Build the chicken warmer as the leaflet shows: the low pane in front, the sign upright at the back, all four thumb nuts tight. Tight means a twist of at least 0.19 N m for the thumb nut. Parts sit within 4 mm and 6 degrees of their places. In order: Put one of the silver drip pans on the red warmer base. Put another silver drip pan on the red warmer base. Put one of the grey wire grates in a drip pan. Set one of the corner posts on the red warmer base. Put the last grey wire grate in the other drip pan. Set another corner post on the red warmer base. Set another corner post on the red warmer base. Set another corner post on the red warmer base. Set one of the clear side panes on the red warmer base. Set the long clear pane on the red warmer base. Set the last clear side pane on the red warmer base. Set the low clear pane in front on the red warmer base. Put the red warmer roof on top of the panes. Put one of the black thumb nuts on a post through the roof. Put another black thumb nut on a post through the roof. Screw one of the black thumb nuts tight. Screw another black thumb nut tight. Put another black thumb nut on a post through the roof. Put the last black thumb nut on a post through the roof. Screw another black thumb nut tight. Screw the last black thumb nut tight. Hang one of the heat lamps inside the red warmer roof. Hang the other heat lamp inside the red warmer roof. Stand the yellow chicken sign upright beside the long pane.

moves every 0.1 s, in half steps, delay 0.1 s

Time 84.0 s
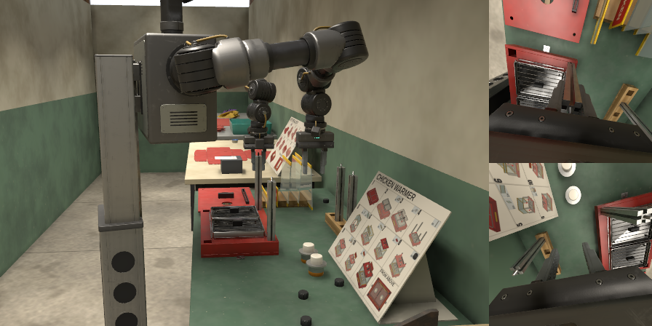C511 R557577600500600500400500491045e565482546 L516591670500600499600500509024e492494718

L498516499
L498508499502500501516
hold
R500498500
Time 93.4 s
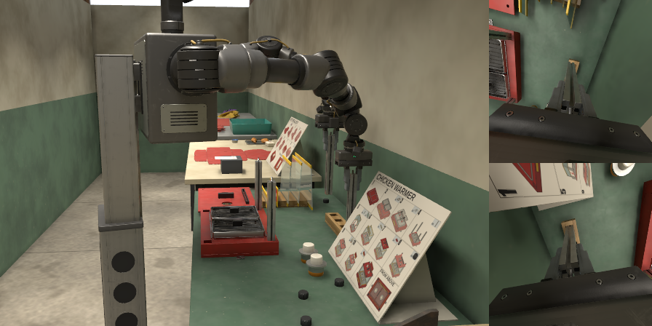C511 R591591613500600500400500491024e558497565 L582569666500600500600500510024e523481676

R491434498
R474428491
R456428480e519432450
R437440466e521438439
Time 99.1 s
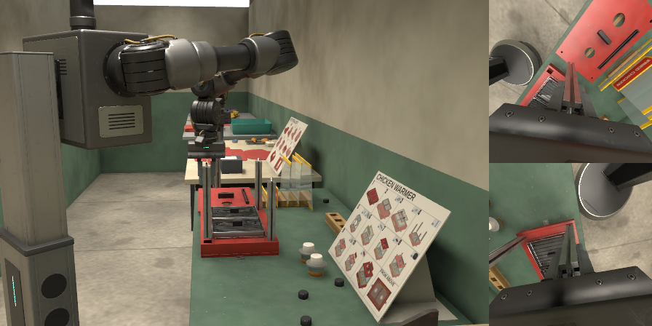C511 R473583586500600500400500490024e523487566 L475569691500600500584500554024e418481673

R500514500
R500512500
R499510498
R499506498
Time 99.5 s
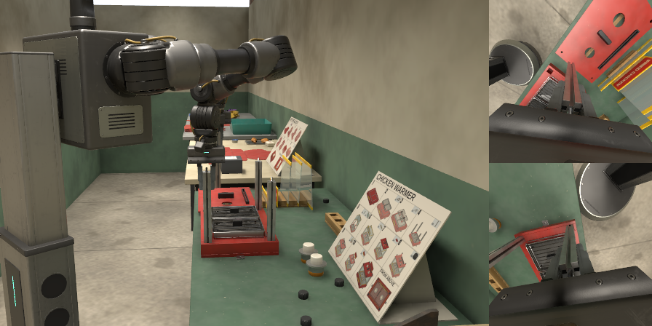C511 R473587586500600500400500490024e523490566 L475569691500600500584500554024e418481673

hold
hold
R499514498
R499530498
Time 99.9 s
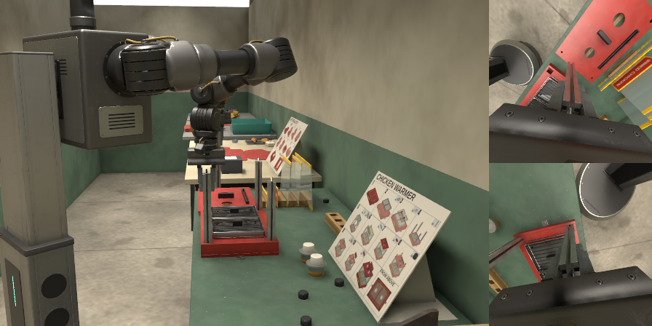C511 R473587586500600500400500490024e523491567 L475569691500600500584500554024e418481673

R499534498
R501528497
R499518498
R499508498500500500516
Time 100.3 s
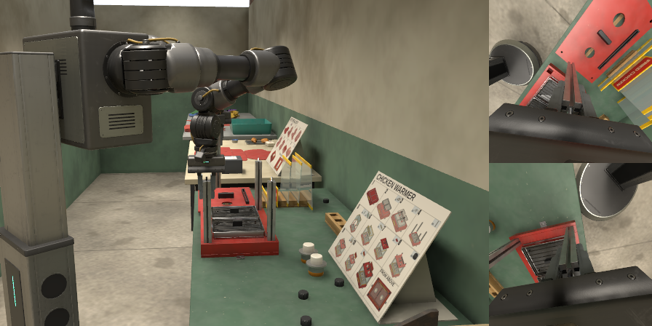C511 R473594586500600500400500490024e523497567 L475569691500600500584500554024e418481673

hold
hold
hold
hold
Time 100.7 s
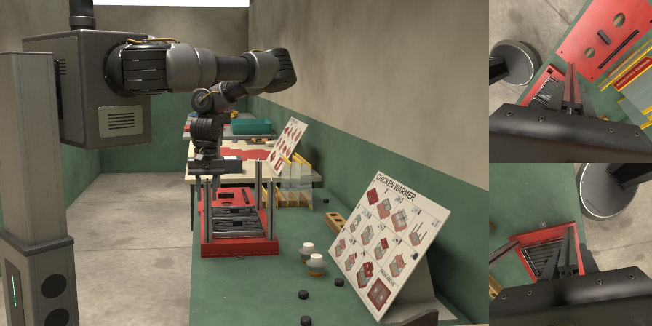C511 R473595586500600500400500490040e523497567 L475569691500600500584500554024e418481673

hold
R500496500
R500478500
R500456500
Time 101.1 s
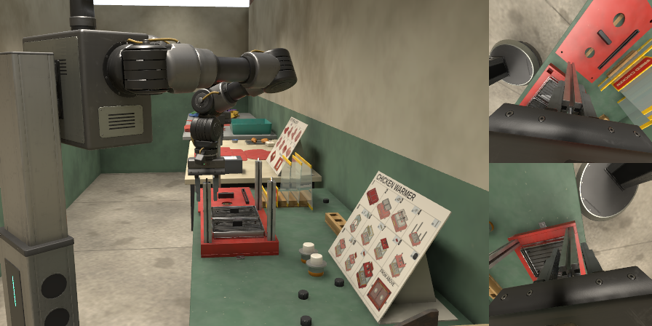C511 R473594586500600500400500490040e523496567 L475569691500600500584500554024e418481673

R500434500
R499422498e497424493
R503422501498502501500
R508430503498504501476
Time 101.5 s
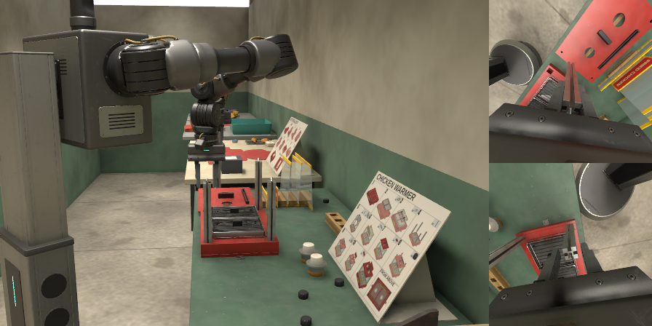C511 R474580586500600500400500490040e523481565 L475569691500600500584500554024e418481673

R531436513500506500500
R558446522500508500500
R580464528500510500500
R592482529500510500500
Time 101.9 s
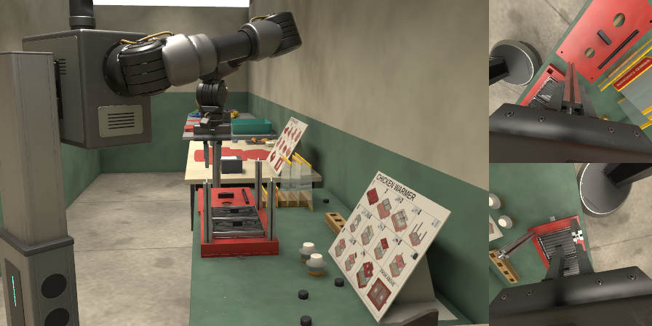C511 R482567589500600500400500496016e527472555 L475569691500600500584500554024e418481673

R595500532500510500500e519502462
R595514532500510500500e517510472
R593524533500508500500e514518481
R594530529499510498500
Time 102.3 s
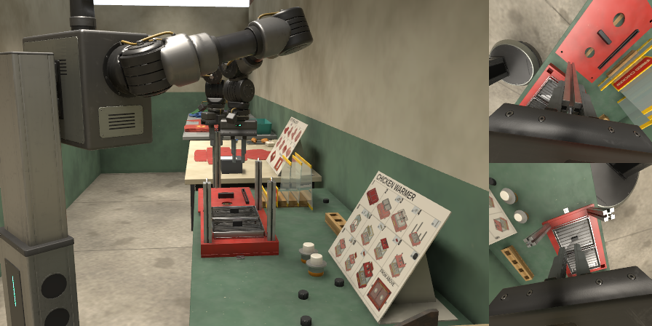C511 R503568596499600500400499503016e531474548 L475569691500600500584500554024e418481673

R590534524501510497500
R584534520502508499500
R563528511502506499500
R543520506501506497500
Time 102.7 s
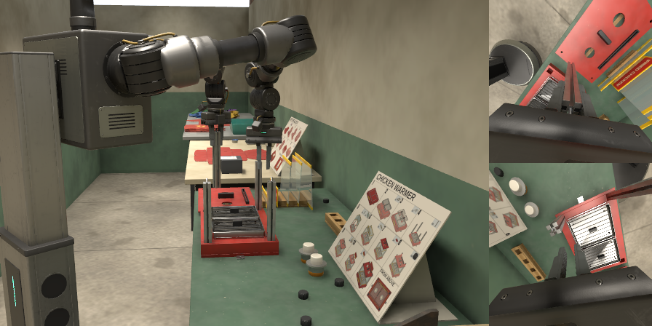C511 R521575601499600500400499509016e533480547 L475569691500600500584500554024e418481673

R520512502
hold
hold
hold
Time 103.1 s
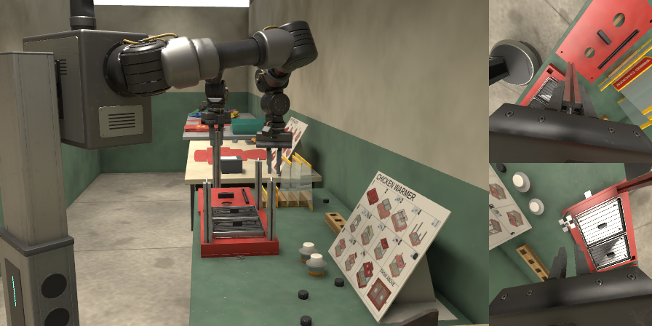C511 R525577602500600500401500511016e533482547 L475569691500600500584500554024e418481673

B500500501
B505500505
B515500512
B526501525
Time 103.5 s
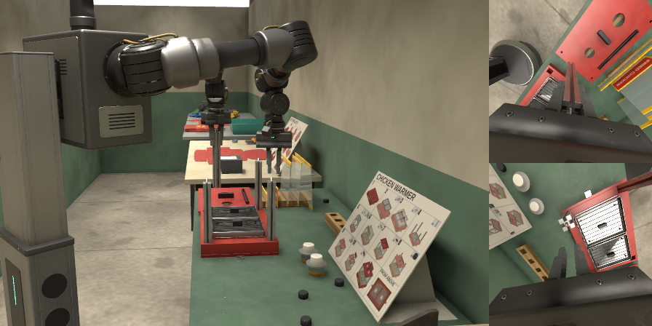C511 R526576602501600500401501512016e535481549 L476569691500600500584500554024e420481675

R505504507 L505504507 B537502540
L500506511 B546503550
R498502511 B552504554
B558505557
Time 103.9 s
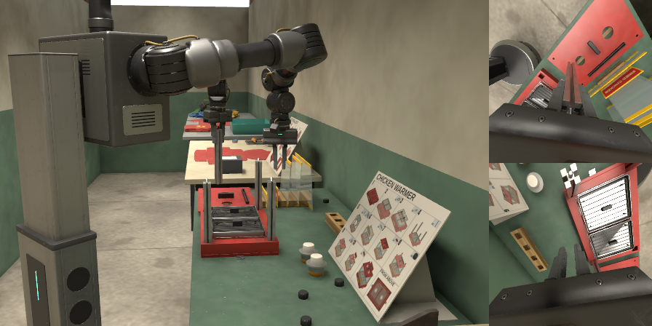C511 R533577627500600500400500502016e547481579 L474569711500600500579500561024e418481691

B561505556
R500500500 L500498500 B561505554
B560505553
B558505550
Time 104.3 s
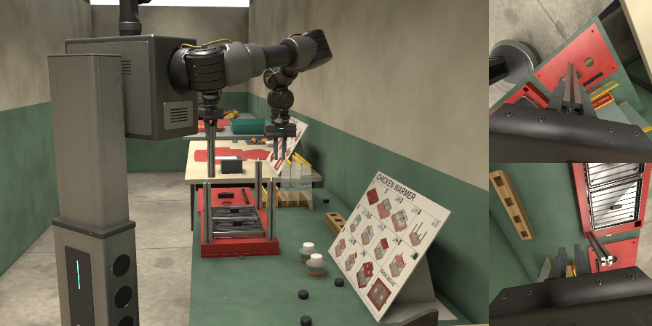C511 R535577669500600500401500486016e557481624 L464569742500600500568500573024e412481714

B552505542
B545504535
R500496494 L500494494 B536503526
B526503517
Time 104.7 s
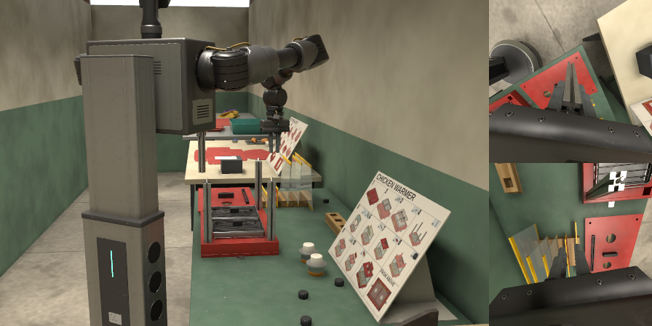C511 R531577703500600500404500473016e560481658 L451570767500600500558500581024e405481730

R504496490 L504494492 B515503508
hold
L500494492
hold
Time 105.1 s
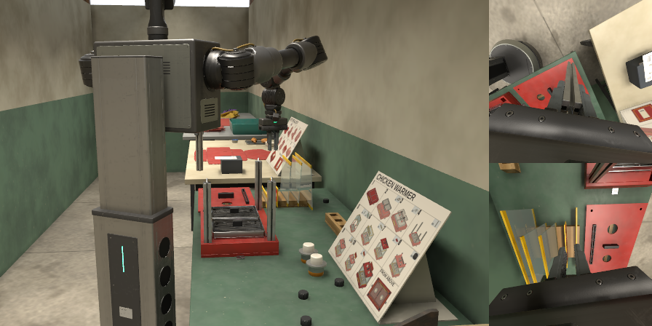C511 R532577710500600500404500472016e561481662 L451570772500600500557500582024e406481733

hold
hold
hold
hold
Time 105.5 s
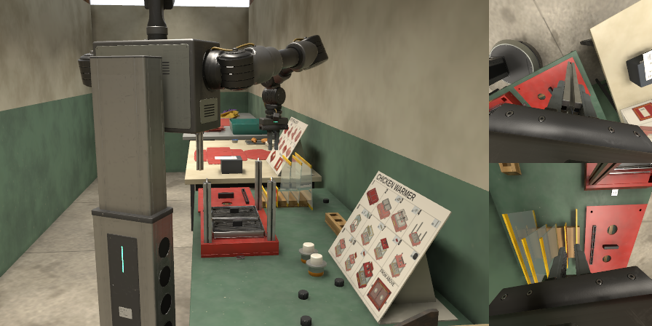C511 R532577710500600500404500471016e561481662 L450569772500600500556500583024e405481733

hold
R516492508500504502500 L504496474500506500500 B500500500
R532486527500510502500 L507494450500512500500
R551486543500514504500 L509492424500518500500
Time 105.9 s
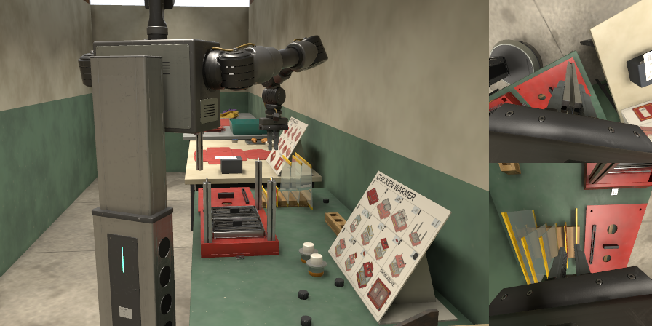C511 R534576711499600500404499473016e561481663 L451569768500600500559500581024e402479733

R561492551500516504500 L514490404498522500500
R561510547500518504500 L516488394498524500500
R553526541500516504500 L518486390500526500500
R534534527500512504500 L518490390500526500500e504480494
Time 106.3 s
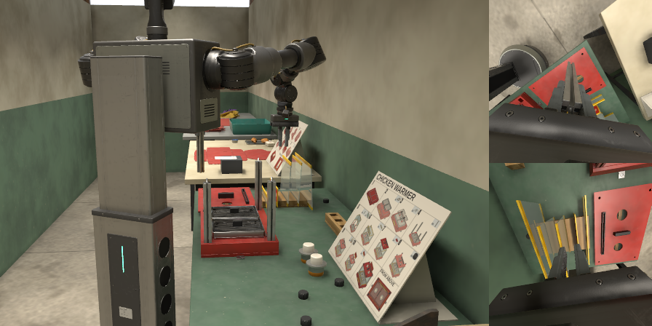C511 R546576721496600500401496485016e558485666 L454567748500600501571499570024e398476734

R516530514500510502500 L516498392498524500500e516486492
R506520506 L516504390498524502500e524494492
R502508502 L516506390498526502500e534500491
L516512390498526500500e540504489
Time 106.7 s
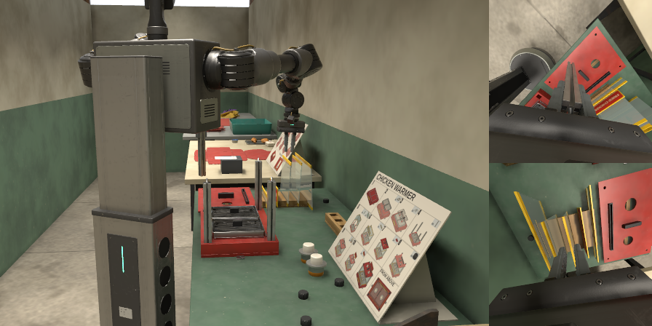C511 R550581725494600499401494491016e557489667 L457567725500600501583500556024e403474732

L516516392498526500500
L516520394498526500500
L514522396500524500500
L514524396500524500500
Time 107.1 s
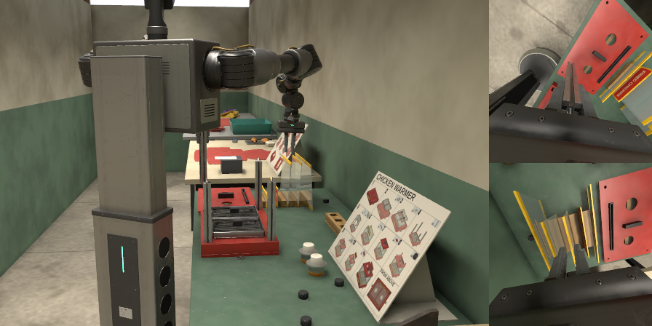C511 R550582724494600500401494491016e557489667 L461571702500600500592500539024e414477728

L516526396498526500500
L516528398498526500500e575520461
L514528402500524500500
L510524418500518500500
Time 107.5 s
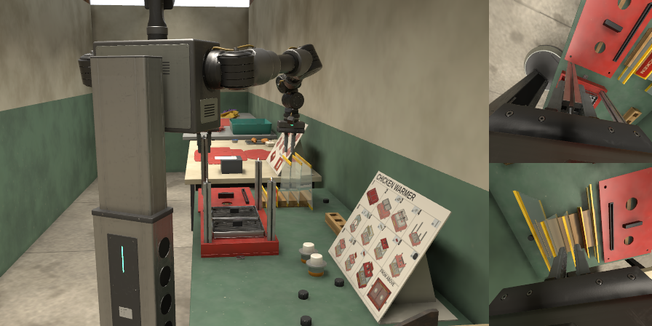C511 R550581724494600500401494491016e557489667 L464577680500600500598500521024e431481720

L507520436500514500500
L507516454500512500500
L505512466498510500500
L502508480
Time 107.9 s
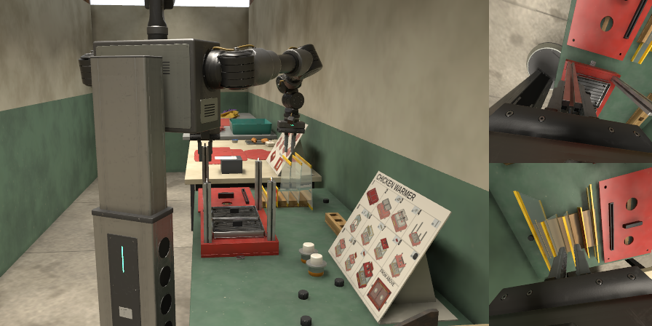C511 R550582724494600500401494491016e557489667 L466581667500600500599500511024e439485714

L500504492500502500500
hold
hold
hold
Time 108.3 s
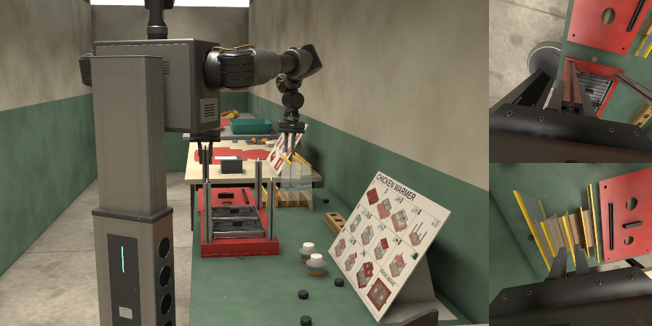C511 R550582724494600500401494491016e557489667 L466582666500600500600500509024e440486713

hold
L498508500
L498516500
L500516500
L500512500
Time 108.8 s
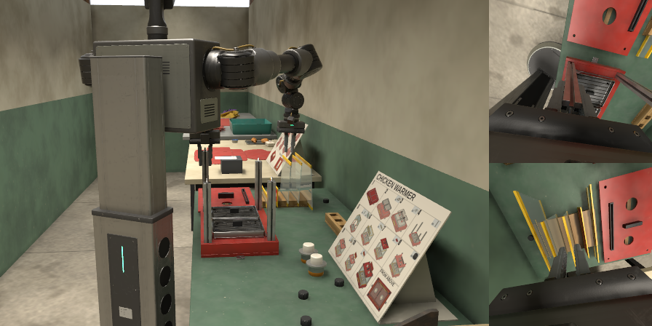C511 R550582724494600500401494491016e557489667 L466585666500600500600500509024e440488713

L500512500
L500512500
hold
hold
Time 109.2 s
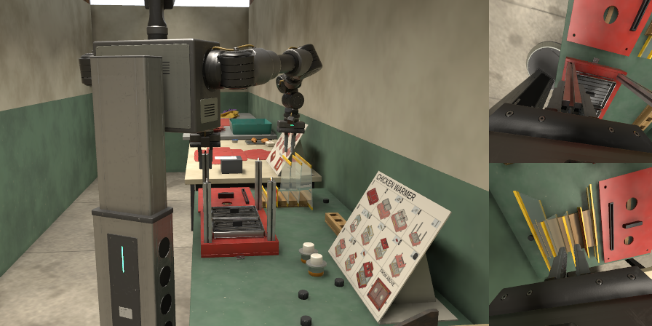C511 R550582724494600500401494491016e557489667 L466587666500600500600500509024e440490713

hold
R498510514 L500514500
R495520528 L500530500
R495532538 L498534500
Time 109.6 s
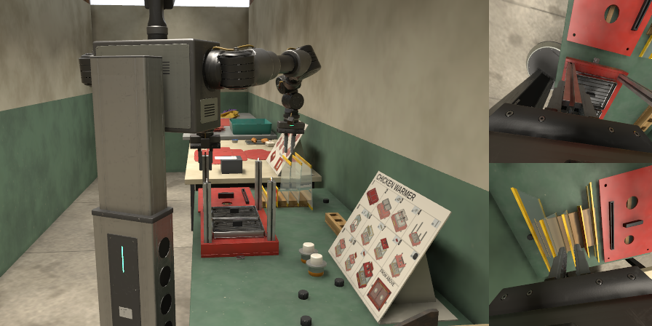C511 R549584727494600500401494491016e554491670 L466590665500600500600500509024e441493713

R495538540 L498528502
R495544530 L500516500
R496546516500500500500 L500508500500500500516
R498538504
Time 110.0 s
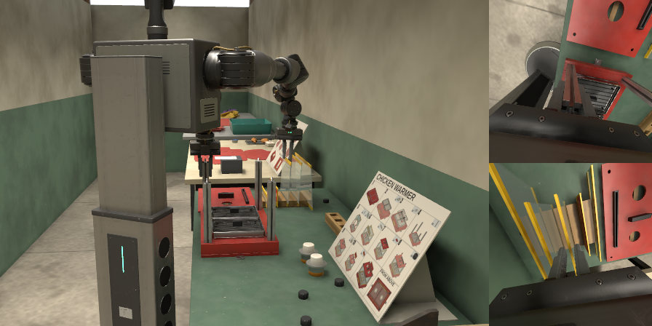C511 R548593734494600499401494491016e544500676 L466595666500600500600500509024e441497713

R498526500502500500484
R500516500
R500506500500500500500 L500496500
R500502500 L498476500
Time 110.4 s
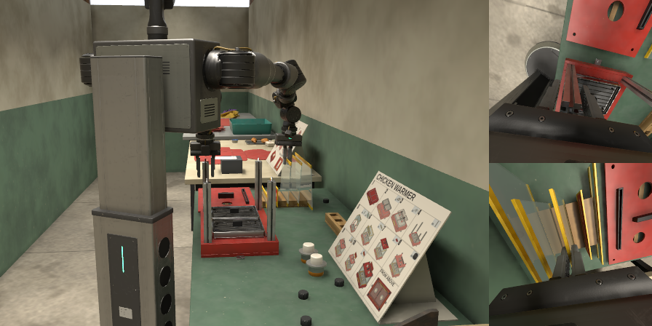C511 R548597734494600500401494491004e543503677 L466595666500600500600500509040e441497713

L498452500
L498430500e496432498
R500498500 L498418504e490424498
R500480500 L490432522500496502500
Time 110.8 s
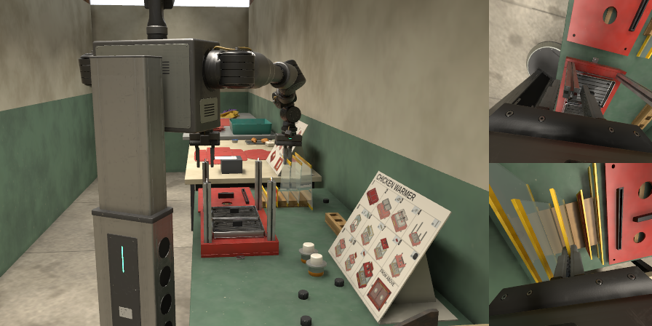C511 R548597734494600500401494491004e543503677 L466581666501600500600499509040e439484713

R502458500 L475454546500494502500
R502438500e516450492 L461474571500492500500
R500428494e518442486 L450486589500490500476
R494420478e539434473 L448492595500488500500
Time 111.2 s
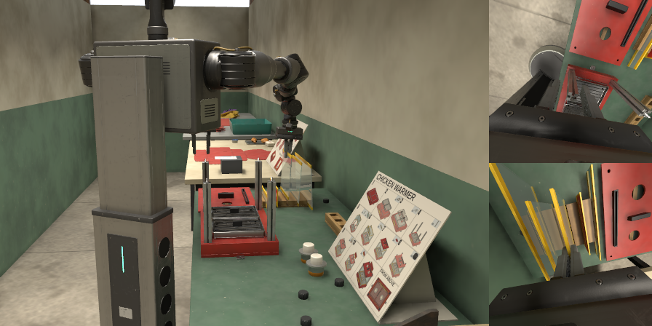C511 R549585733494600500401494491004e547494675 L458574680500600500599500515040e425478723

R489416460e551430459 L448494597500488500500
R477422442e557436449 L450496595500488500500
R463434431e555448445 L450496595500488500500
R451450425e549460447 L448496597500488500500
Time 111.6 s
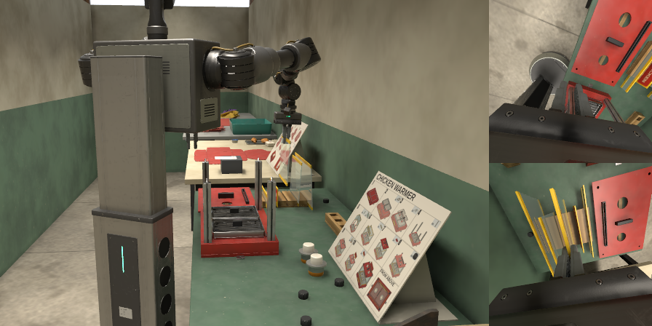C511 R544569722495600500401495491004e558480664 L448573701500600500597500524016e403477733

R443462425e539470455 L446496597500488502500
R439470427e531478463 L446496599502486500500
R441478431e517468472 L448498595502488500500
R453484443e506470482 L448498597500488500500
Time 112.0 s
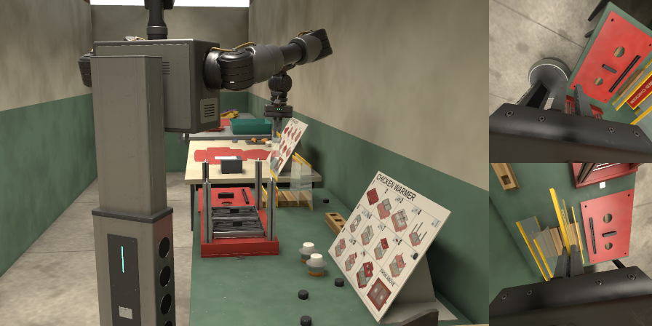C511 R532563707494600500401495491004e565474656 L436572722500600500595500533016e383477736

R469490461e502482490 L448498595500488500500
R484496482 L448500597502488500500
R494498496 L448504597502488500500
L448508597502488500500
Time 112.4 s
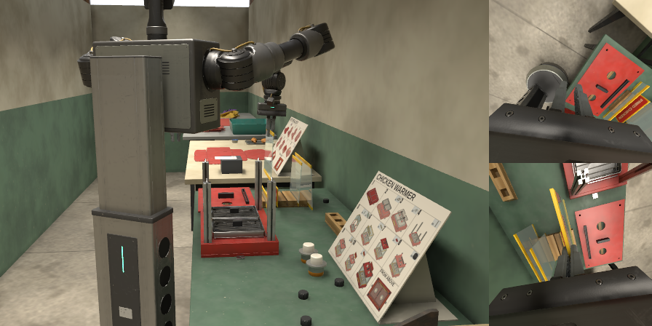C511 R528562701494600500401494491004e565471655 L425572743500600500591500541016e370478736

L448510595500488502500
L448512591500488502500
L452514587502488500500e488506500
L463514567502490500500e494504500
